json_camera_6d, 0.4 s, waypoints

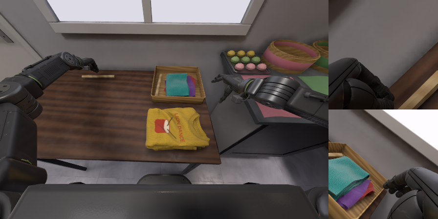R 232 -82 478, -20 30 93, -17 -95 27, 81, tips 12 -10 103, 18 88 105, 3 89 106, -11 90 102, -24 88 86. L -428 -244 692, 3 35 93, -10 93 -35, 0, tips 12 -35 105, 18 -43 106, 3 -41 105, -10 -42 102, -23 -44 92. Base. Head 0 54. Camera 1246, 0 -59 -81
{"right": {"position": [0.232, -0.082, 0.478], "rotation": [-0.966, 0.105, -0.236, -0.168, -0.949, 0.266], "gripper": 0.081, "thumb": [0.012, -0.010, 0.103], "index": [0.018, 0.088, 0.105], "middle": [0.003, 0.089, 0.106], "ring": [-0.011, 0.090, 0.102], "little": [-0.024, 0.088, 0.086]}, "left": {"position": [-0.428, -0.244, 0.692], "rotation": [0.995, 0.084, -0.059, -0.100, 0.931, -0.350], "gripper": 0.000, "thumb": [0.012, -0.035, 0.105], "index": [0.018, -0.043, 0.106], "middle": [0.003, -0.041, 0.105], "ring": [-0.010, -0.042, 0.102], "little": [-0.023, -0.044, 0.092]}, "base": [0.000, 0.000, 0.000], "head": [0.002, 0.941]}

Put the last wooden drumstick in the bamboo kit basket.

{"right": {"position": [0.232, -0.082, 0.478], "rotation": [-0.966, 0.105, -0.236, -0.169, -0.949, 0.266], "gripper": 0.081, "thumb": [0.012, -0.010, 0.104], "index": [0.018, 0.089, 0.104], "middle": [0.003, 0.090, 0.106], "ring": [-0.011, 0.089, 0.102], "little": [-0.024, 0.088, 0.086]}, "left": {"position": [-0.436, -0.246, 0.698], "rotation": [0.999, 0.044, -0.030, -0.051, 0.938, -0.343], "gripper": 0.035, "thumb": [0.012, -0.014, 0.104], "index": [0.018, -0.065, 0.105], "middle": [0.004, -0.063, 0.105], "ring": [-0.010, -0.064, 0.102], "little": [-0.024, -0.063, 0.092]}, "base": [0.000, 0.000, 0.000], "head": [0.004, 0.940]}
